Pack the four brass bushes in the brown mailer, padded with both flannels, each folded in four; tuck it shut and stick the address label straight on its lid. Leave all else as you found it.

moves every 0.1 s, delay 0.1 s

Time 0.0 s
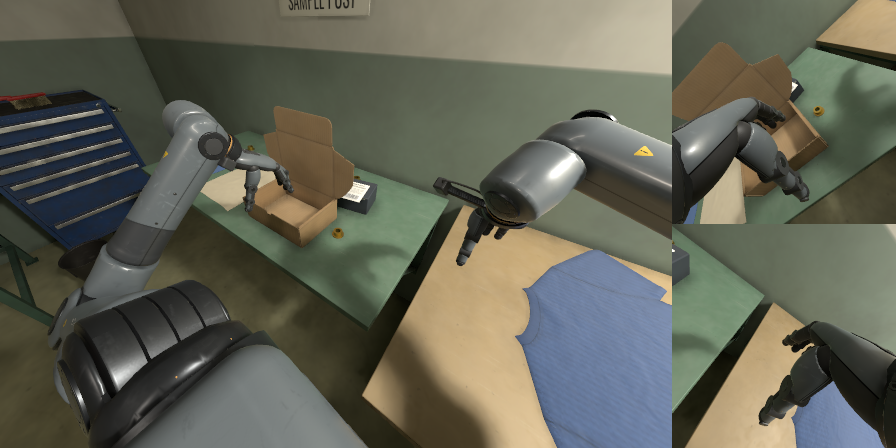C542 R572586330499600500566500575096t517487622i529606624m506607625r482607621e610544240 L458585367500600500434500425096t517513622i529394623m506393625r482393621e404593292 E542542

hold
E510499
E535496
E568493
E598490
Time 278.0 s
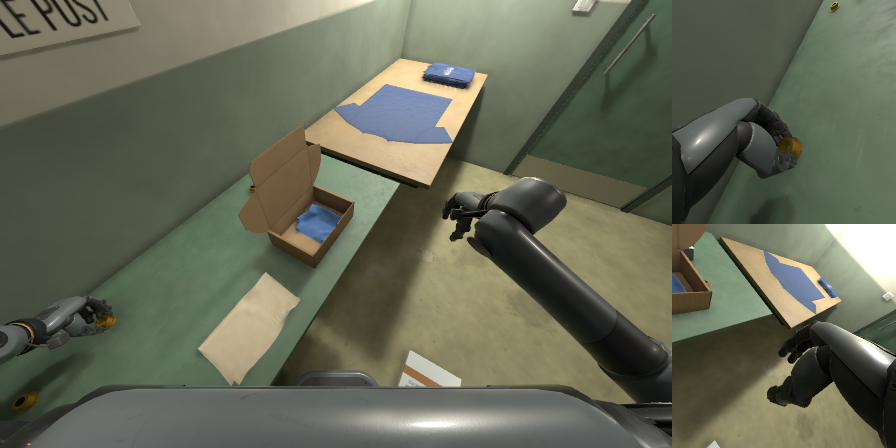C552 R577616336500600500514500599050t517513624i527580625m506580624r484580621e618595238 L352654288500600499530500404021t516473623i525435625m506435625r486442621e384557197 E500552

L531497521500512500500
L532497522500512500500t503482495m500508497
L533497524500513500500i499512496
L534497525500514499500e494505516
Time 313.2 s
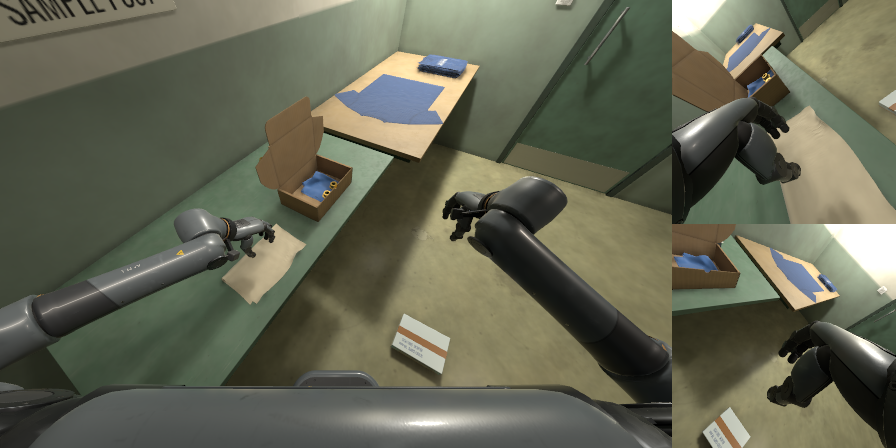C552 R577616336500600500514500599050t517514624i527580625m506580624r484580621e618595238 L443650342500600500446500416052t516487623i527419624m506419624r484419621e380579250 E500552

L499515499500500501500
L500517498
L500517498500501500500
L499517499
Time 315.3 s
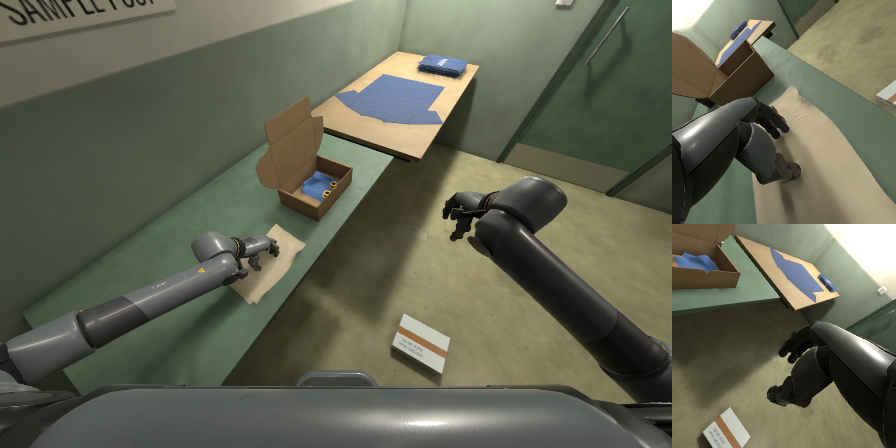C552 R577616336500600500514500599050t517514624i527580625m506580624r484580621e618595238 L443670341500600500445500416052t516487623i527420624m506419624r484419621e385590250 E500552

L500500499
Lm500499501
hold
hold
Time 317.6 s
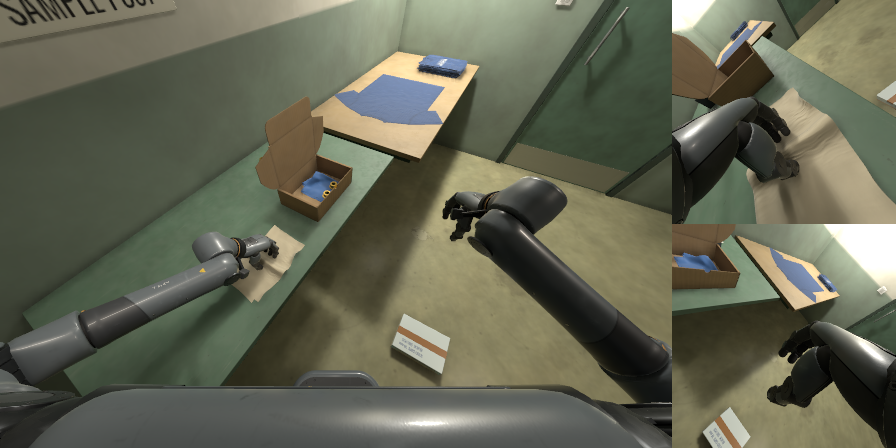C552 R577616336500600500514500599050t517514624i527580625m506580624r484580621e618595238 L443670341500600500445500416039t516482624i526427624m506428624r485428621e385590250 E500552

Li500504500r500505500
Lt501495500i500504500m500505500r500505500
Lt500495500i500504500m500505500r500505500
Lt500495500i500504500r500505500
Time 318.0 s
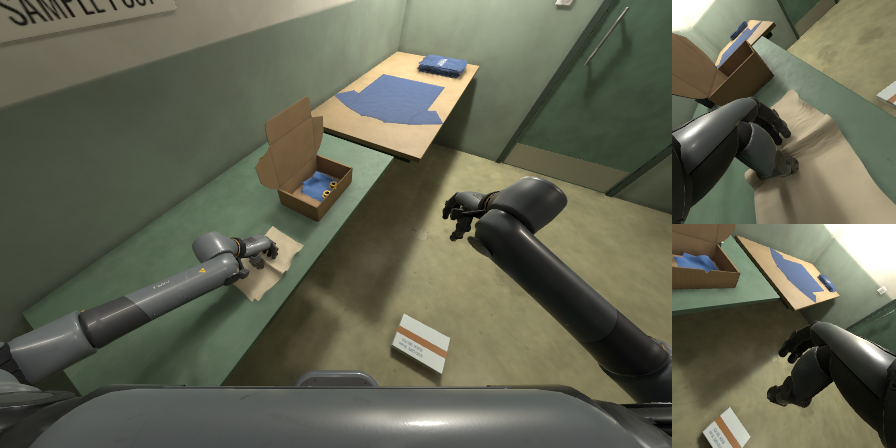C552 R577616336500600500514500599050t517514624i527580625m506580624r484580621e618595238 L443670341500600500445500416031t517479624i526431624m506433624r486434621e385590250 E500552

Lt500495500i500504500m500505500r500505500
Lt500494500i500504500m500505500r500505500
Lt500494500i500504500m500505500r500505500
L499502500t500494500i500504500m500505500r500505500
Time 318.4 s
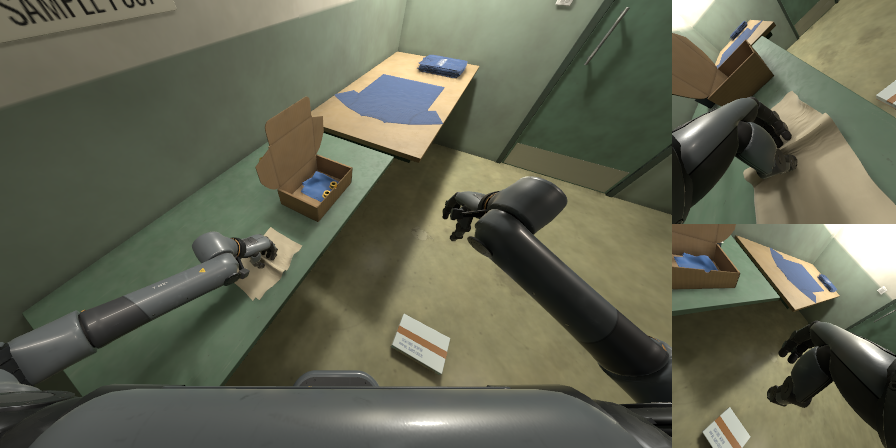C552 R577616336500600500514500599050t517514624i527580625m506580624r484580621e618595238 L443670341500600500445500416021t516474624i525436624m506438624r486440621e385590250 E500552

Lt501494500i500504500m500505500r500505500
L499503500t501494500i500504500m500505500r500505500
Lt500493500i500504500m500505500r500505500
Lt500493499i500504500m500505500r500505500
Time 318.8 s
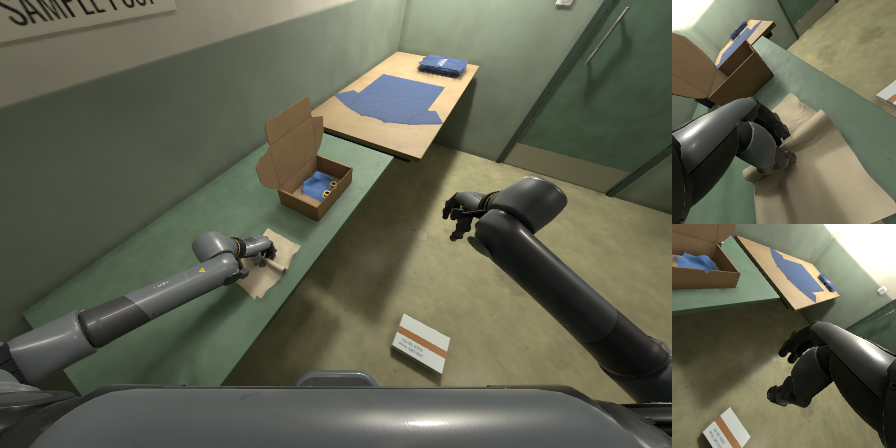C552 R577616336500600500514500599050t517514624i527580625m506580624r484580621e618595238 L443670341500600500445500416010t517469624i525440624m506444625r487446621e385590250 E500552

Lt500493499i500504500m500505500r500505500
Lt500493499i500504500m500505500
L499502499i500505500m500501500
L499503499t501498499i500505500
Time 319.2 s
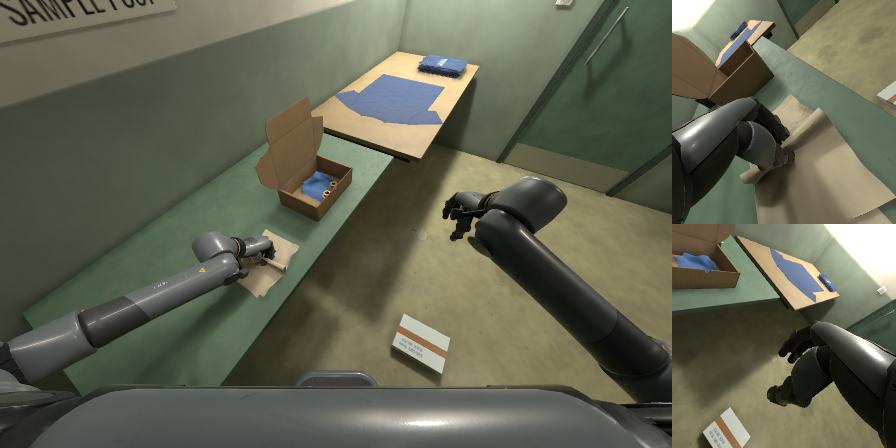C552 R577616336500600500514500599050t517514624i527580625m506580624r484580621e618595238 L443670341500600500445500416002t516465624i524444625m506449625r487452621e385590250 E500552

Li499506499m500500499
Li499507499
Lt502483495i499507497m500504498
Lt504470489i499513494m500508497
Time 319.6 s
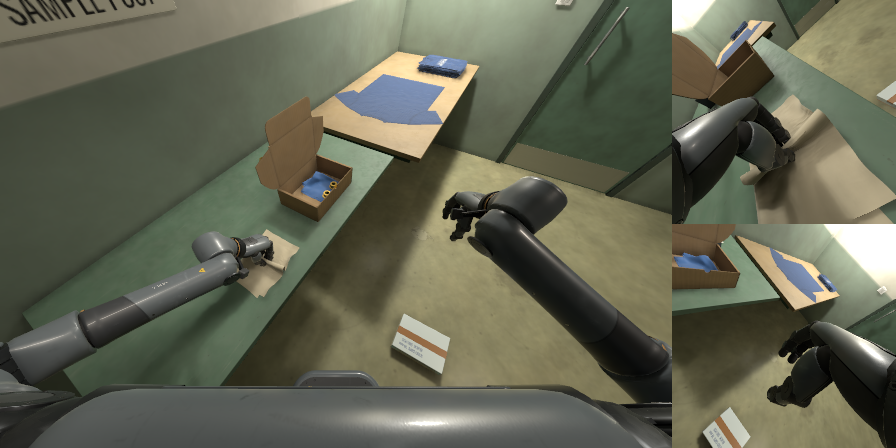C552 R577616336500600500514500599050t517514624i527580625m506580624r484580621e618595238 L443670341500600500445500416002t516467624i524448625m506448624r487453621e385590250 E500552

Lt506460482i498519490m500511495
hold
L499503499m500511494
hold
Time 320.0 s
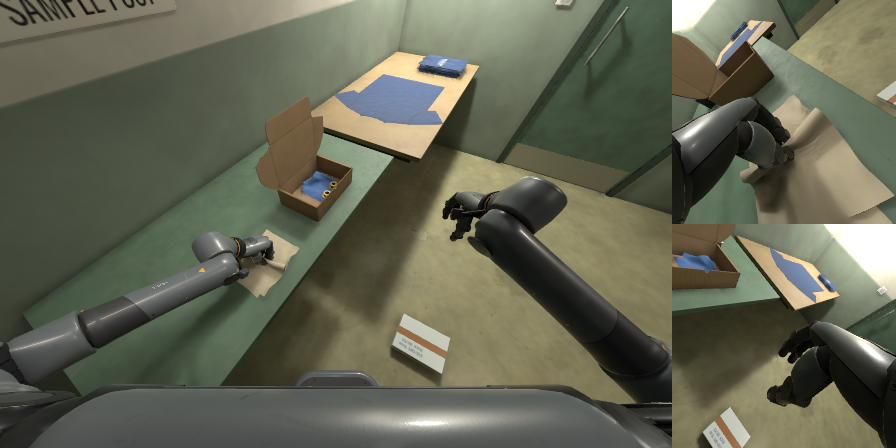C552 R577616336500600500514500599050t517514624i527580625m506580624r484580621e618595238 L443670341500600500445500416000t516463624i524447625m506448625r487452621e385590250 E500552

Lm500512494
hold
hold
hold
hold
hold
Li498522490
hold
Lt506462481
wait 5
Lm500512494
hold
hold
hold
hold
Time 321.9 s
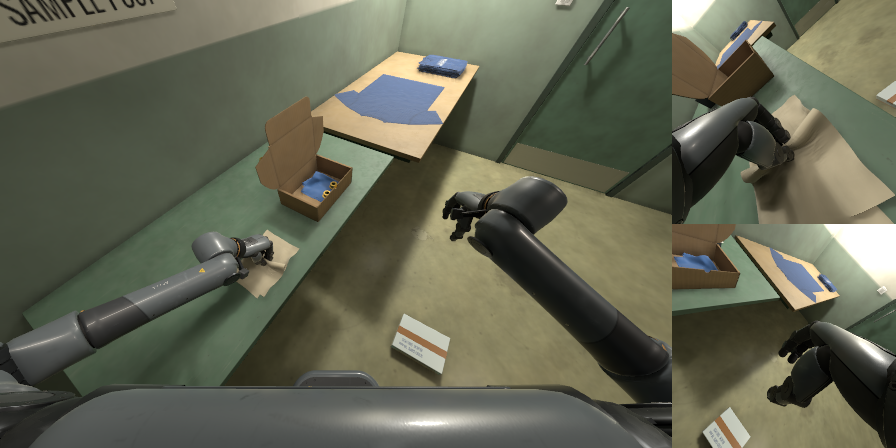C552 R577616336500600500514500599050t517514624i527580625m506580624r484580621e618595238 L443670341500600500445500416000t516464624i524448625m506448625r487452621e385590250 E500552

hold
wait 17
L499500500
L499497500
L500494500
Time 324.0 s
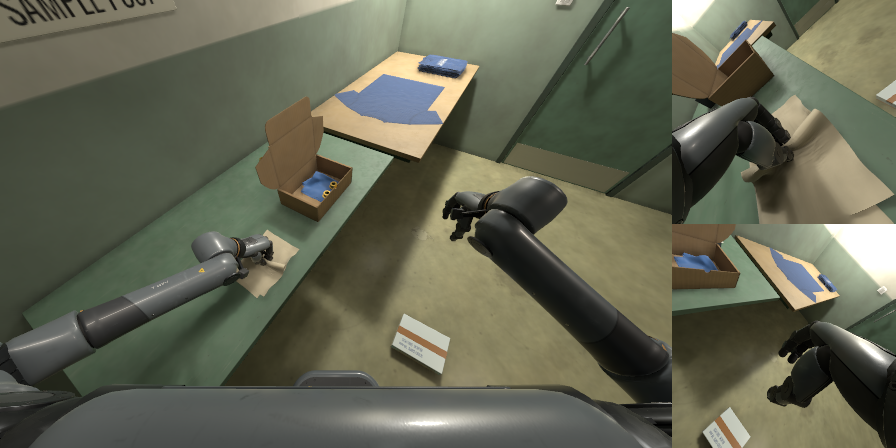C552 R577616336500600500514500599050t517514624i527580625m506580624r484580621e618595238 L443669341500600500445500416000t515464624i524448625m506448625r487452621e385590250 E500552

L500491500
L500490500
L500489500
L500490500
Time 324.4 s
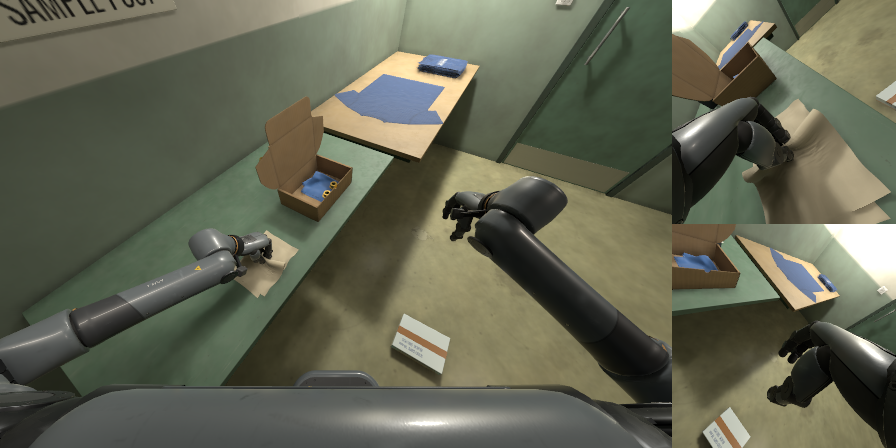C552 R577616336500600500514500599050t517514624i527580625m506580624r484580621e618595238 L443666341500600500445500416000t515464624i524448625m506448625r487452621e384588249 E500552

L500491500
L500492500
L500493500
L500496500
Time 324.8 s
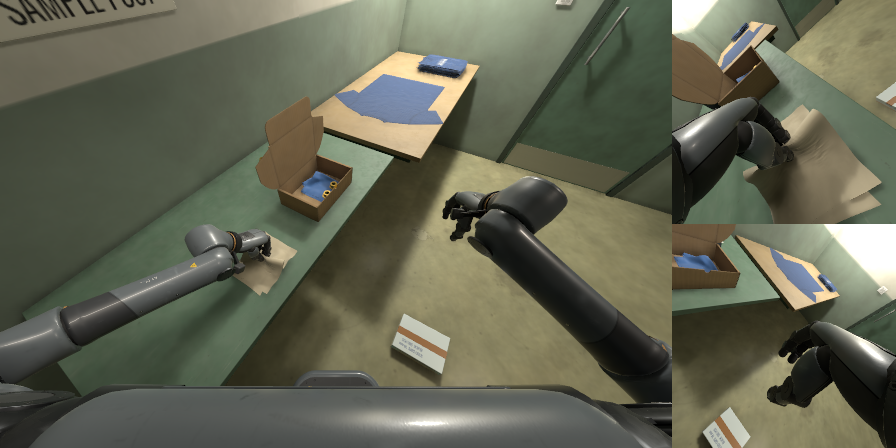C552 R577616336500600500514500599050t517514624i527580625m506580624r484580621e618595238 L443662341500600500445500416000t515464624i524448625m506448625r487452621e383586249 E500552

hold
hold
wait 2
L500495500
L500489500
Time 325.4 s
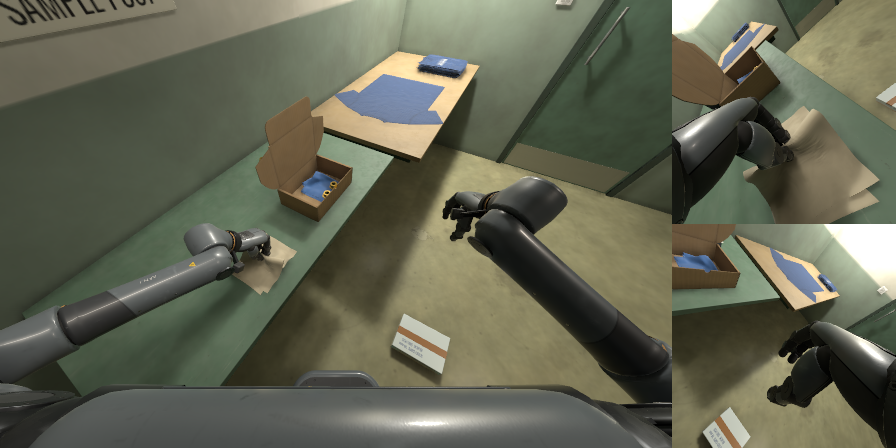C552 R577616336500600500514500599050t517514624i527580625m506580624r484580621e618595238 L443661341500600500445500416000t515464624i524448625m506448625r487452621e383585249 E500552

L500487500
L500487500
L500486500
L500485500
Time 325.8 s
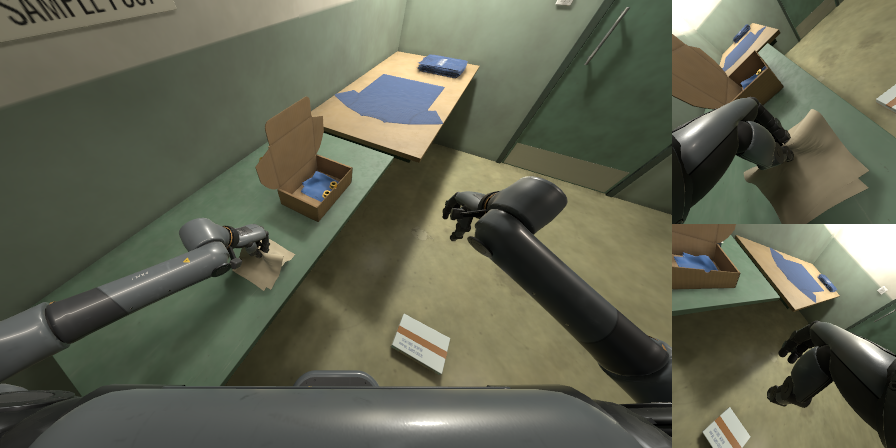C552 R577616336500600500514500599050t517514624i527580625m506580624r484580621e618595238 L443655341500600500445500416000t515464624i524448625m506448625r487452621e381582249 E500552

L500485500
L500484500
L500483500
L500482500
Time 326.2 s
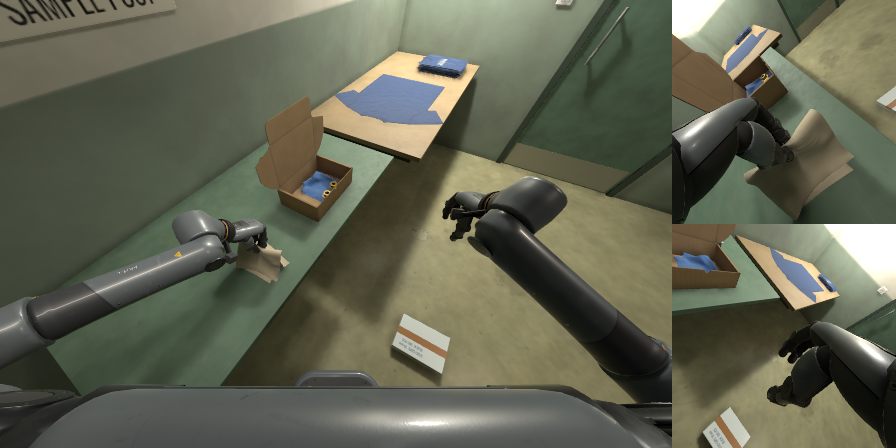C552 R577616336500600500514500599050t517514624i527580625m506580624r484580621e618595238 L443649341500600500445500416000t515464624i524448625m506448625r487452621e380578249 E500552

L500480500
L501480499
L501480499
L502479501
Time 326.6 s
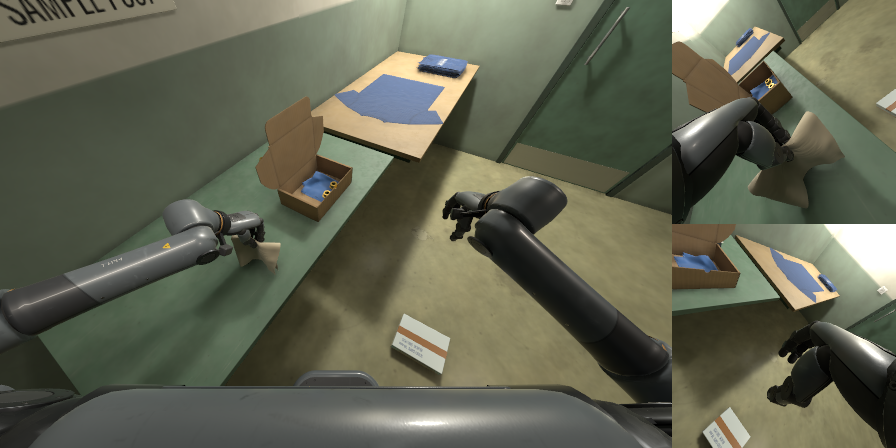C552 R577616336500600500514500599050t517514624i527580625m506580624r484580621e618595238 L443640340500600500445500416000t515464624i524448625m506448625r487452621e378573249 E500552

L505478502
L507479502500499500500
L509480502
L511481502500498500500
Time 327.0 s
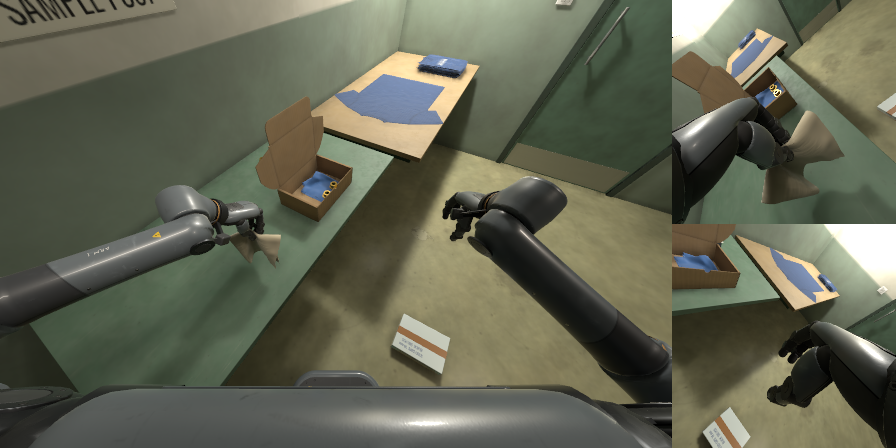C552 R577616336500600500514500599050t517514624i527580625m506580624r484580621e618595238 L445631341500600500446500416000t515464624i524448625m506448625r487452621e377569251 E500552

L513482502
L514484502500498500500
L515485502500498500500
L516487502500497500500
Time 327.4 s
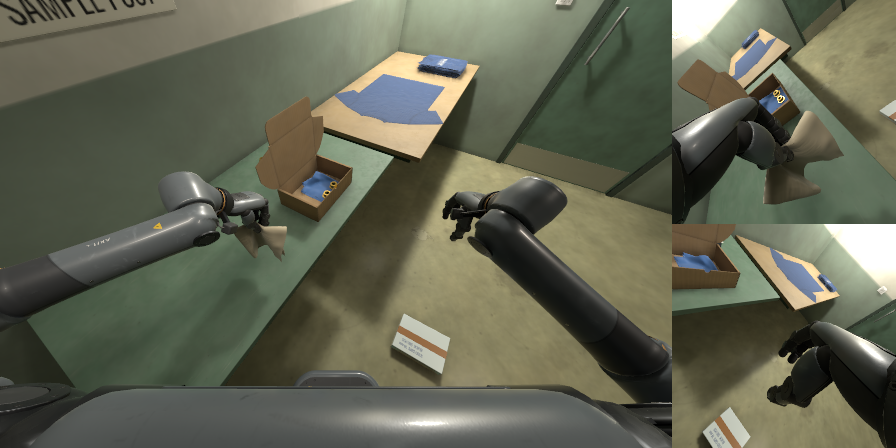C552 R577616336500600500514500599050t517514624i527580625m506580624r484580621e618595238 L451623342500600500449500414000t515464624i524448625m506448625r487452621e378569254 E500552

L517490501500497500500
L517491501500497500500
L516492500500497500500
L515492500500497500500
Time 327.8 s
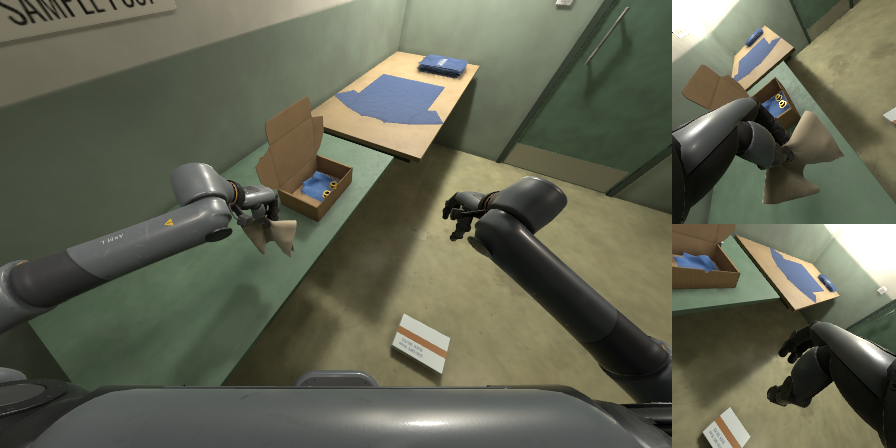C552 R577616336500600500514500599050t517514624i527580625m506580624r484580621e618595238 L458619343500600500453500412000t515464624i524448625m506448625r487452621e380573259 E500552

L513492500500498500500
L512493500500498500500
L512494500500498500500
L512494500500498500500
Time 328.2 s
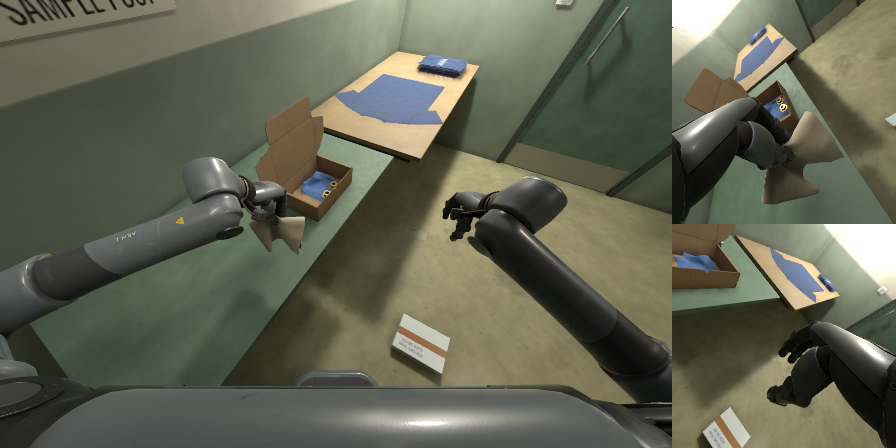C552 R577616336500600500514500599050t517514624i527580625m506580624r484580621e618595238 L464616343500600500456500410000t515464624i524448625m506448625r487452621e383576263 E500552

L512494501500498500500
L510495500500498500500
L506496500
hold
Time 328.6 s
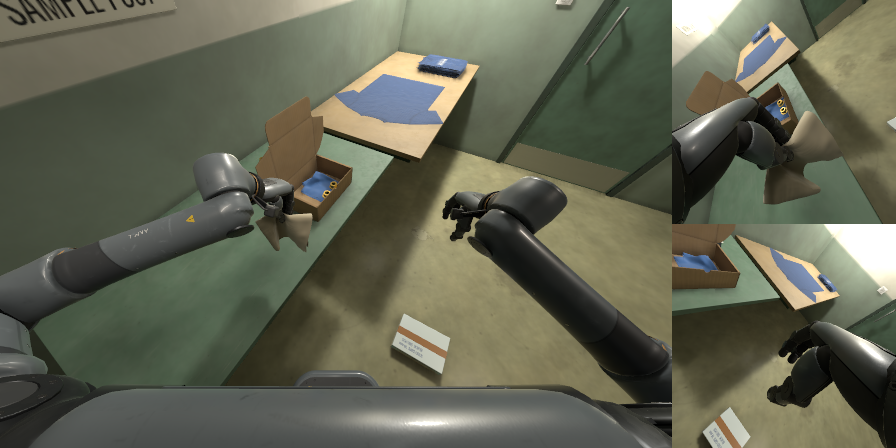C552 R577616336500600500514500599050t517514624i527580625m506580624r484580621e618595238 L469613343500600500459500409000t515464624i524448625m506448625r487452621e385578267 E500552

hold
hold
L500500500
hold
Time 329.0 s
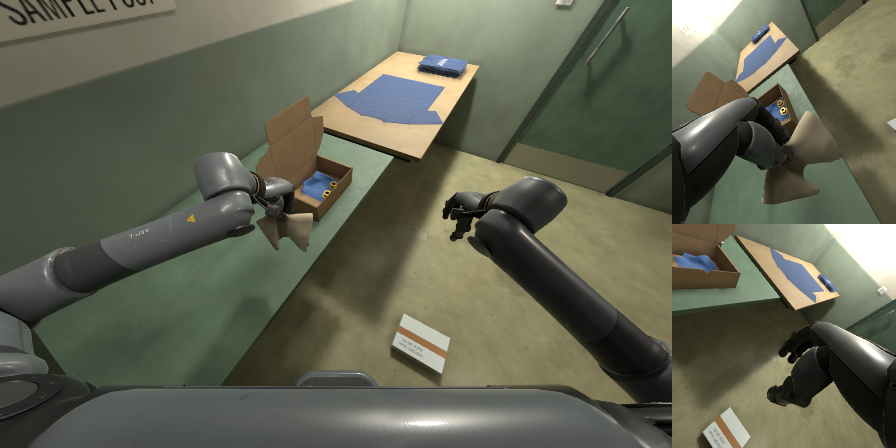C552 R577616336500600500514500599050t517514624i527580625m506580624r484580621e618595238 L469613343500600500459500409000t515464624i524448625m506448625r487452621e386578268 E500552

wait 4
B500500498
B500500494
B500500487
B500500480
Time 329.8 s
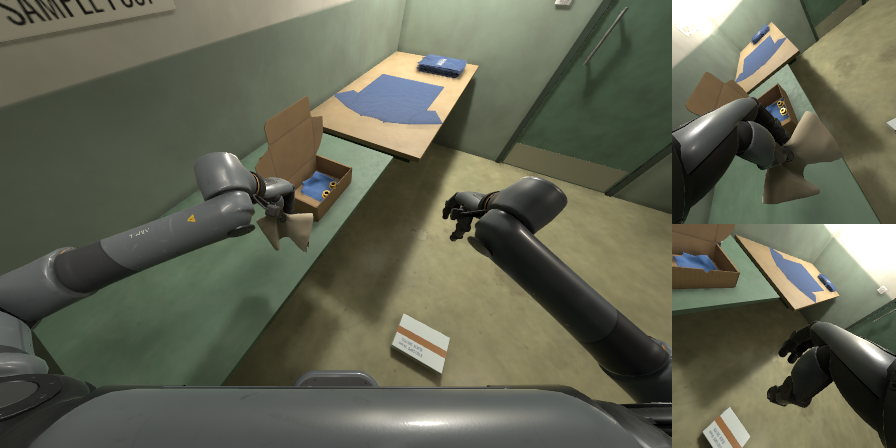C552 R577616336500600500514500599050t517514624i527580625m506580624r484580621e618595238 L469613343500600500459500409000t515464624i524448625m506448625r487452621e386578268 E500552

B500500475
L501500500 B500500470
R501500499 L501500500 B500500465
B500500459
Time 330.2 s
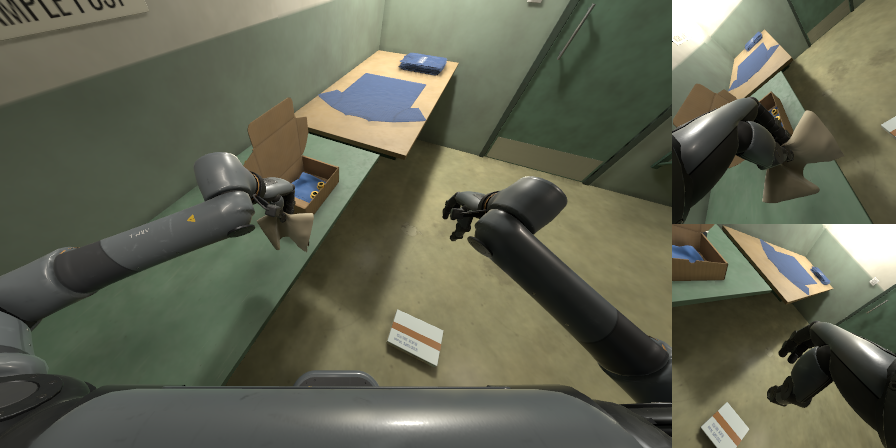C552 R577616336500600500514500599050t517514624i527580625m506580624r484580621e618595238 L469613343500600500459500409000t515464624i524448625m506448625r487452621e386578268 E500552

B500500454
B500500450
R501500500 L501499500 B500500446
B500500441
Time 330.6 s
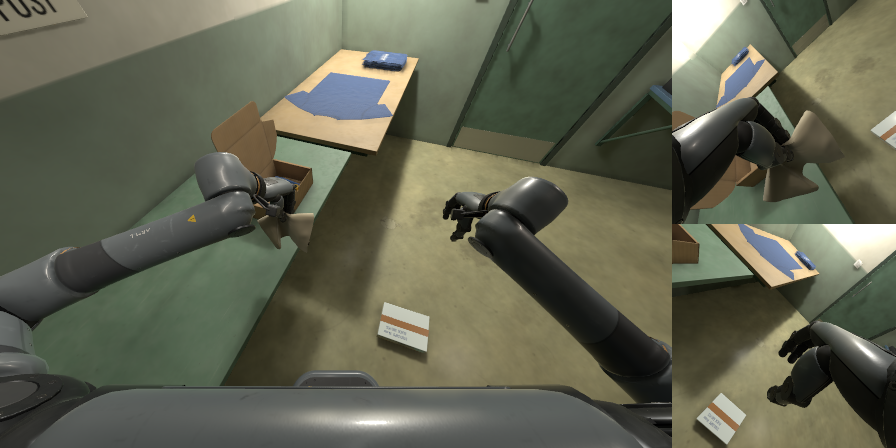C552 R577616336500600500514500599050t517514624i527580625m506580624r484580621e618595237 L469613343500600500459500409000t514464624i524448625m506447626r487452621e386578268 E500552

B500500437
B500500433
L501500500m500514493 B500500429
B500500426
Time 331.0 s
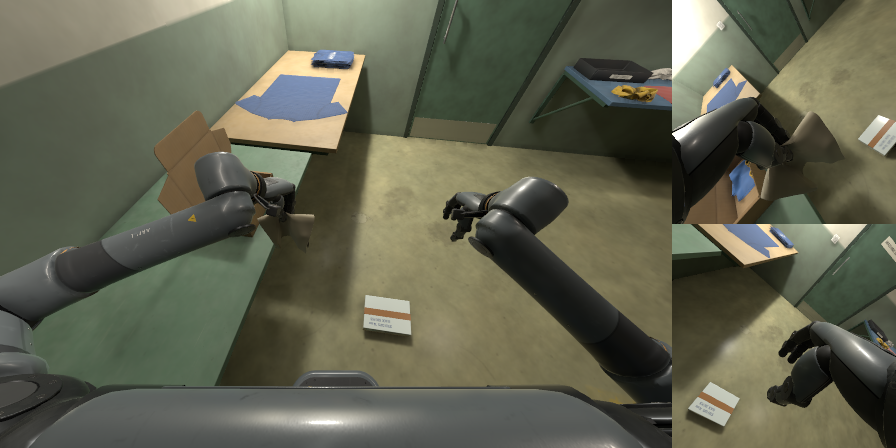C552 R577616336500600500514500599050t517514624i527580625m506580624r484580621e618595237 L469613343500600500459500409000t514464624i524449625m506447626r487452621e386578268 E500552

R501500499 B500500423
B500500420
B500500418
B500500416
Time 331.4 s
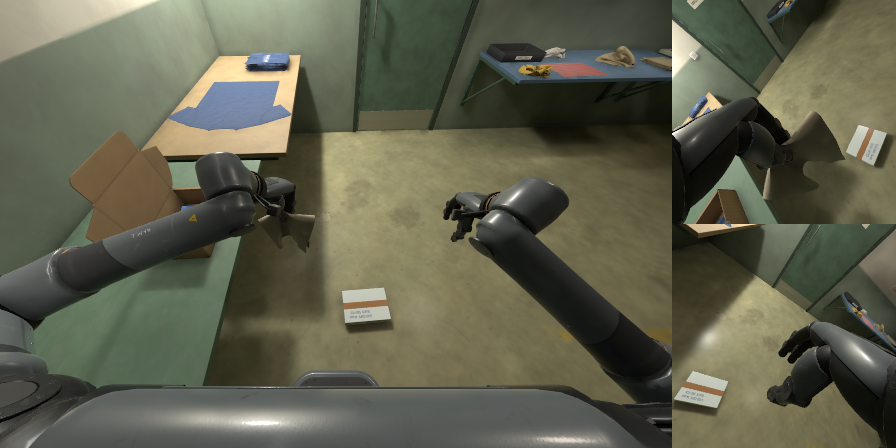C552 R577616336500600500514500599050t517514624i527580625m506580624r484580621e618595237 L469613343500600500459500409000t514464624i524449625m506447626r487452621e386579268 E500552

B500500415
B500500414
B500500414
B500500414
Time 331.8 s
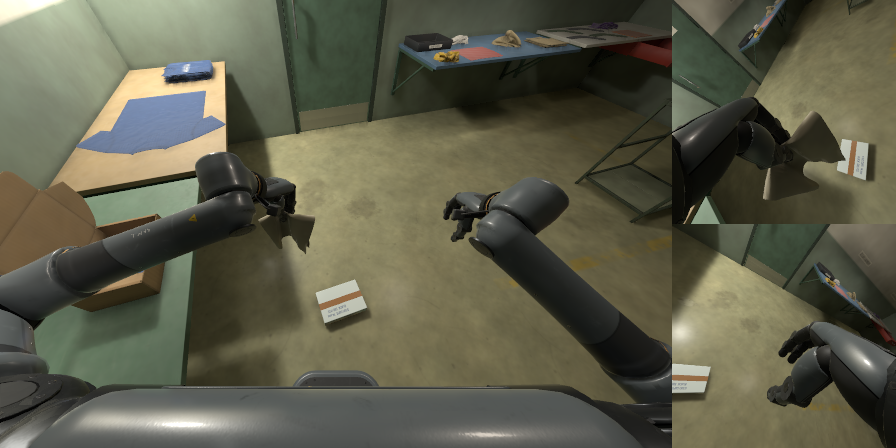C552 R577616336500600500514500599050t517514624i527580625m506580624r484580621e618595237 L469613343500600500459500409000t514464624i524449625m506447626r487453621e386579268 E500552

B500500414
B500500415
B500500416
B500500417
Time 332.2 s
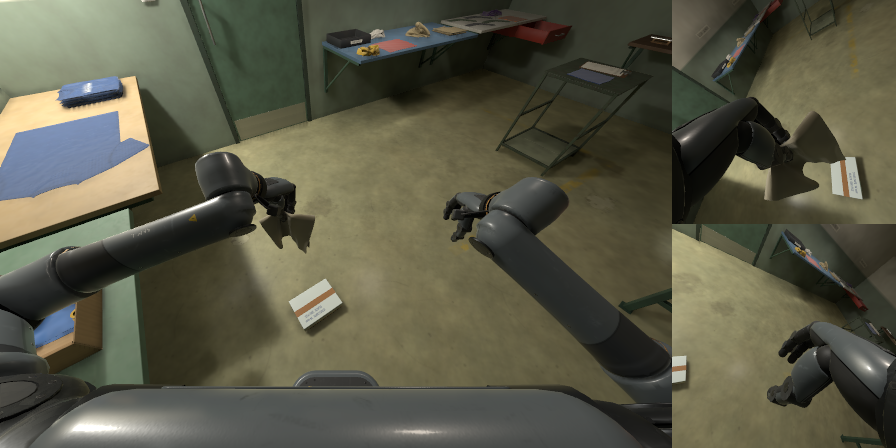C552 R577616336500600500514500599050t517514624i527580625m506580624r484580621e618595237 L469613343500600500459500409000t514464624i524449625m506447626r487453621e386579268 E500552

B500500419
B500500421
B500500425
B500500428
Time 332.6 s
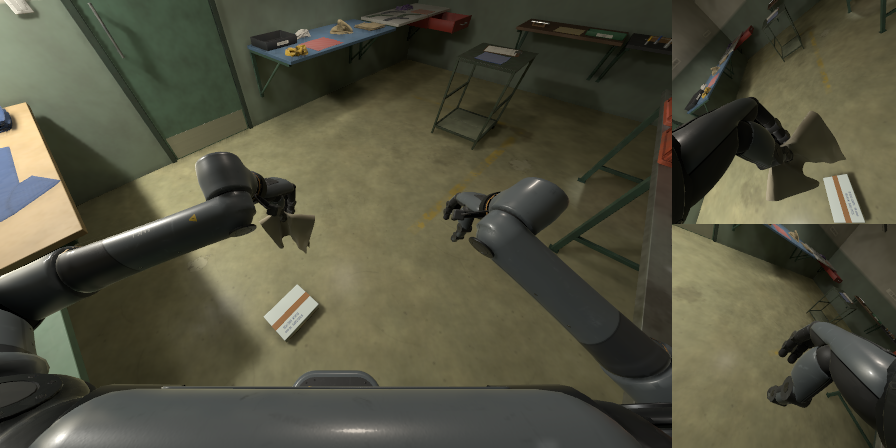C552 R577616336500600500514500599050t517514624i527580625m506580624r484580621e618595237 L469613343500600500459500409000t514464624i524449625m506447626r487453621e386579268 E500552

B500500431
R499499500 B500500435
B500500439
B500500443
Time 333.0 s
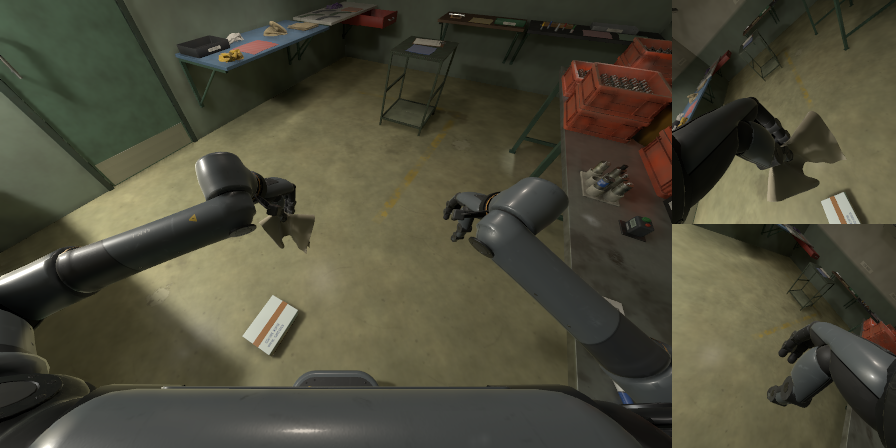C552 R577616336500600500514500599050t517514624i527580625m506580624r484580621e618595237 L469613343500600500459500409000t514464624i524449625m506447626r487453621e386579268 E500552

B500500448
L499500499 B500500453
B500500458
B500500463
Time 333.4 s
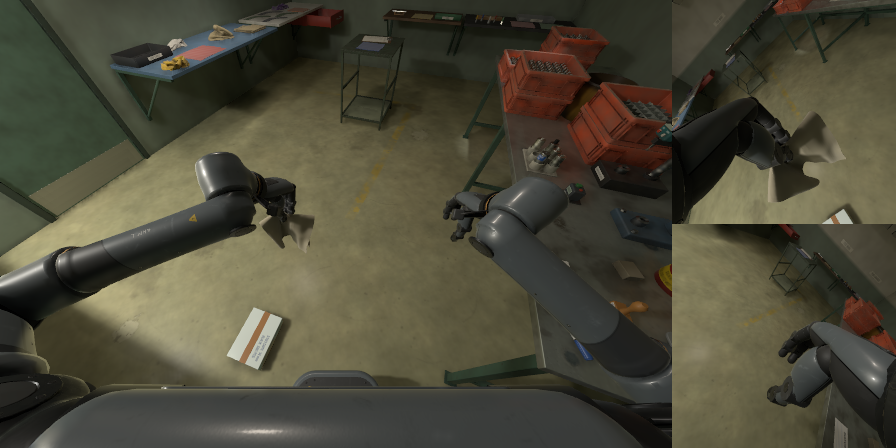C552 R577616336500600500514500599050t517514624i527580625m506580624r484580621e618595237 L469613343500600500459500409000t514464624i524449625m506447626r487453621e386578268 E500552

R499500500 B500500468
L499500500 B500500473
B500500479
B500500485
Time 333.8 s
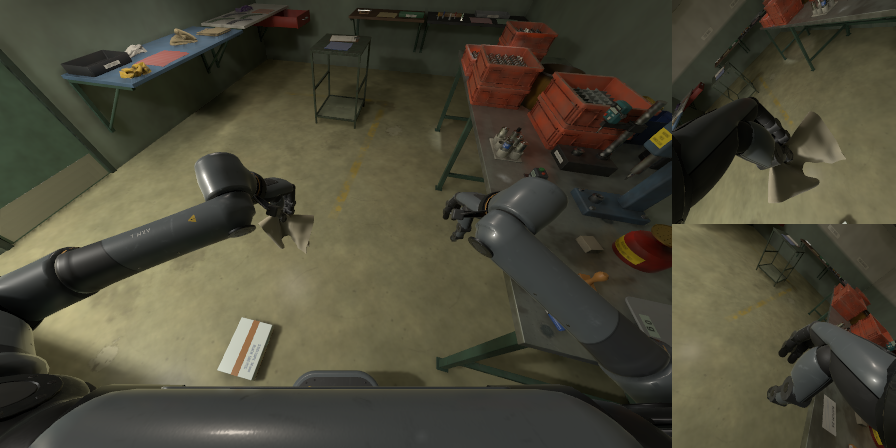C552 R577616336500600500514500599050t517514624i527580625m506580624r484580621e618595237 L469613343500600500459500409000t514464624i524449625m506447626r487453621e386578268 E500552

R499500501 L499500500 B500500491
hold
B506500500
B516500501
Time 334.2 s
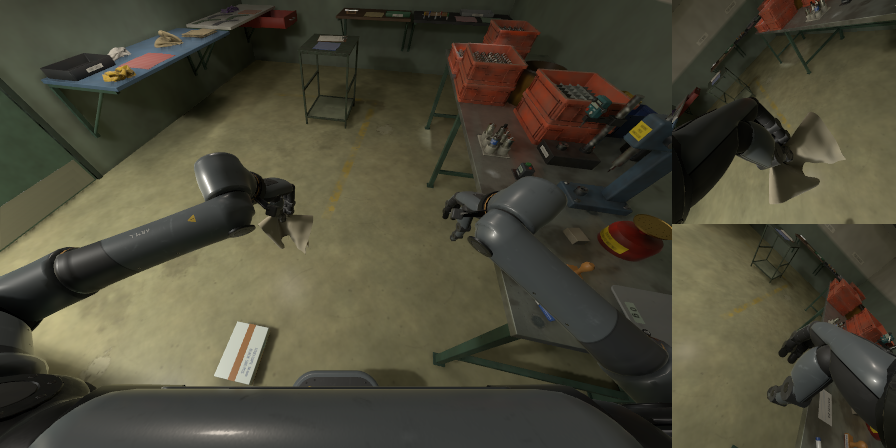C552 R577616336500600500514500599050t517514624i527580625m506580624r484580621e618595238 L469613343500600500459500409000t514464624i524449625m506447626r487453621e386578268 E500552

B527500501
R500502504 B537500501
B546500501
B553500501
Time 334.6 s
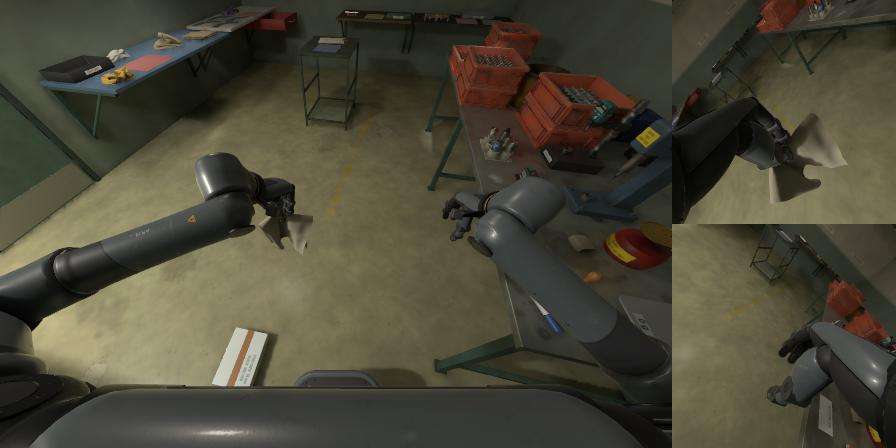C552 R577615337500600501514499599050t517514624i527580625m506580624r484580621e618595239 L469613344500600501459501409000t514464624i524449625m506447626r487453621e386578269 E500552

B559500501
B563500501
L500500501 B565500501
B565500501
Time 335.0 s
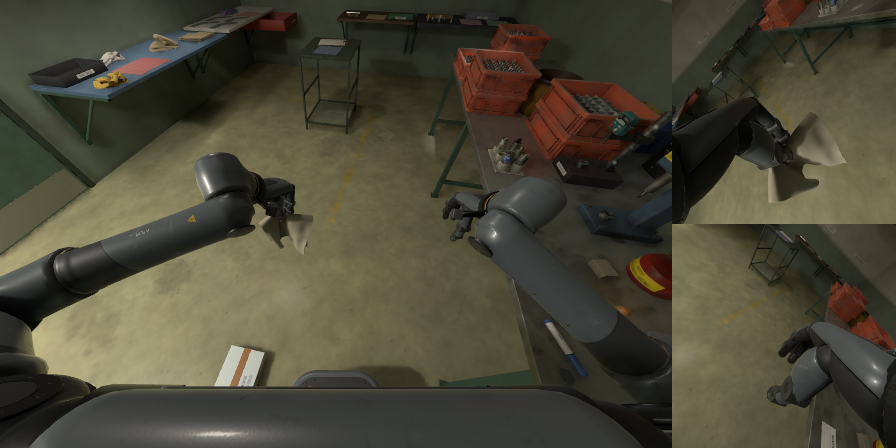C552 R577615336500600500514500599050t517514624i527580625m506580624r484580621e618595238 L469613343500600500459500409000t514464624i524449625m506447626r487453621e386578268 E500552

B564500501
B561500501
B556500501
B549500501
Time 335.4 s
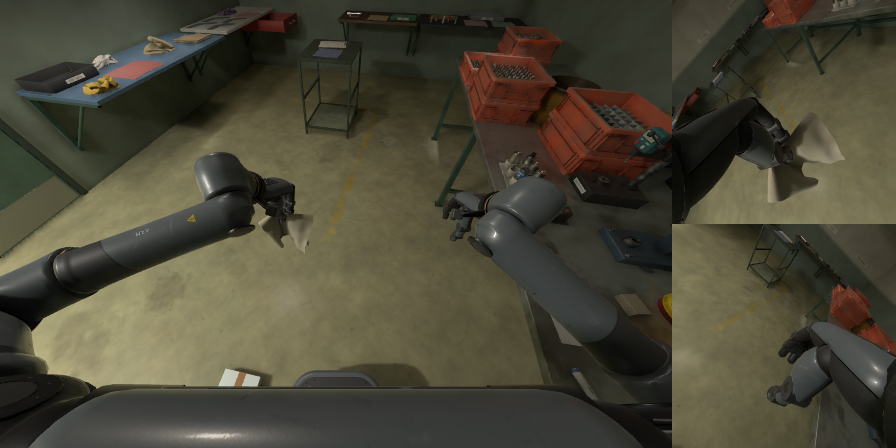C552 R577616336500600500514500599050t517514624i527580625m506580624r484580621e618595237 L469613343500600500459500409000t514464624i524449625m506447626r487453621e386578267 E500552

B540500501
B530500501
B520500500
B509500500
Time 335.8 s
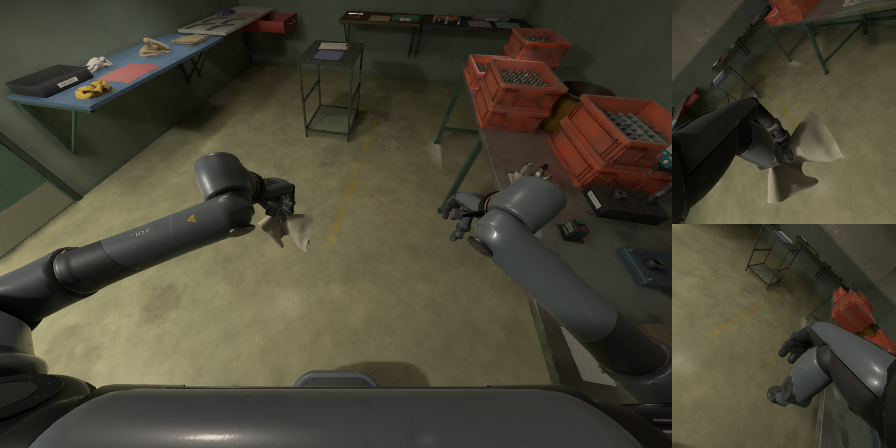C552 R577616336500600500514500599050t517514624i527580625m506580624r484580621e618595237 L469613343500600500459500409000t514464624i524449625m506447626r487453621e386578267 E500552

B504500502
B506500507
B513500514
B519501522
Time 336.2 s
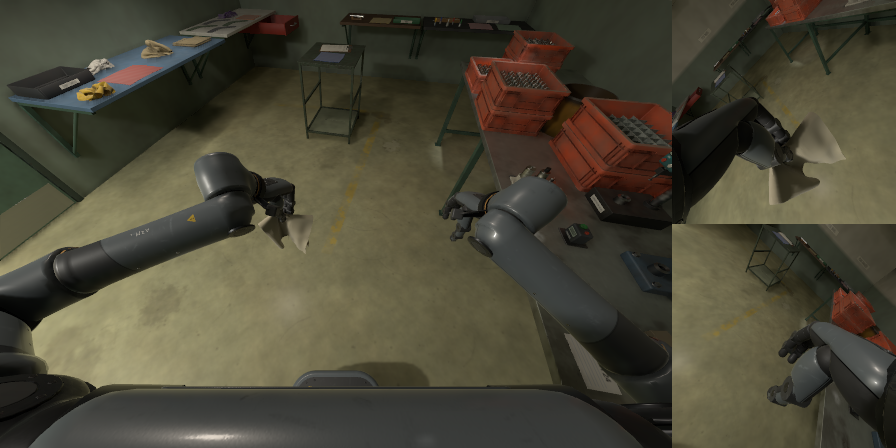C552 R577615337500600500514500599050t517513624i527580625m506580624r484580621e618595239 L469613344500600501459500409000t514464624i524449625m506447626r487453621e386578269 E500552

R499502505 B526501529
B532501534
R498500501 L498500500 B537502537
B541502544
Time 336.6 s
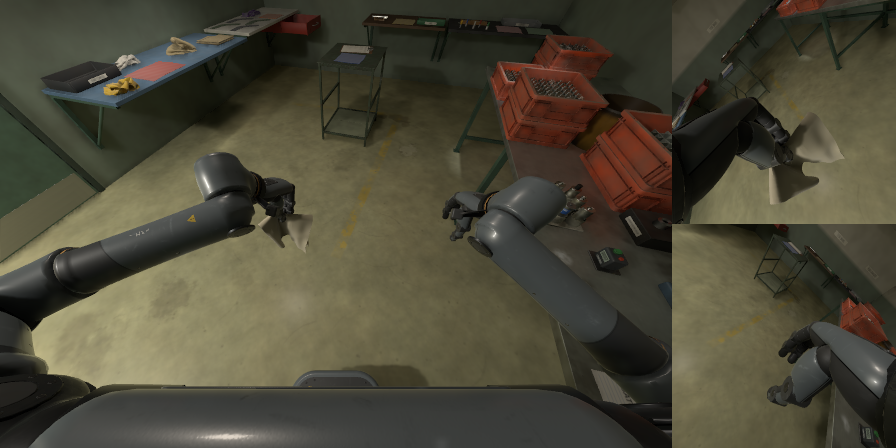C552 R576615336500600500514500599050t517513624i527580625m506580624r484580621e618595238 L469613343500600500459500409000t514464624i524449625m506447626r487453621e386578268 E500552

B546502549
B551503552
L499501502 B556503558
R499501502 B559504562
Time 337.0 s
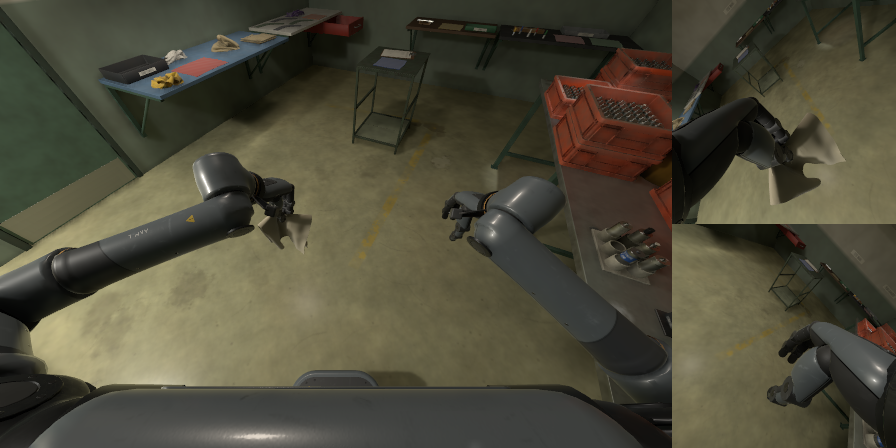C552 R576615337500600500514500599050t517513624i527580625m506580624r484580621e618595239 L468613343500600500459500409000t514464624i524449625m506447626r487453621e385578268 E500552

L498501501500499500500 B563504565
B565504568
L499500500 B568505570
B570505573
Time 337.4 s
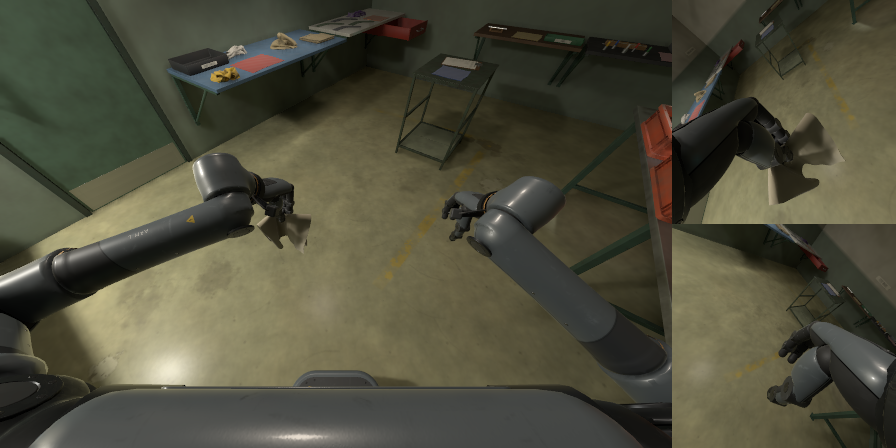C552 R576616337500600500514500599050t517514624i527580625m506580624r484580621e618595238 L468613343500600500459500409000t514464624i524449625m506447626r487453621e385578268 E500552

B571505574
R498500501 B572505574
B572506576
B572506576
